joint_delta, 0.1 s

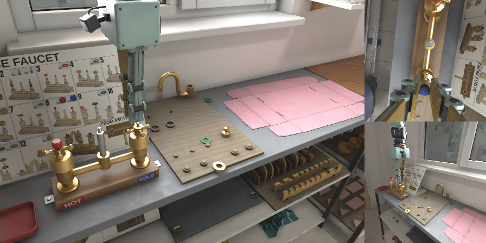R joints -37 43 109 0 28 -52, 615 447 974, 0 0 -100, 100 0 0, 18. Torso joints 231. Camera 109 617 1303, 71 -42 -56, -48 -87 5

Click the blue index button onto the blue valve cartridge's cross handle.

R500501501499497501492
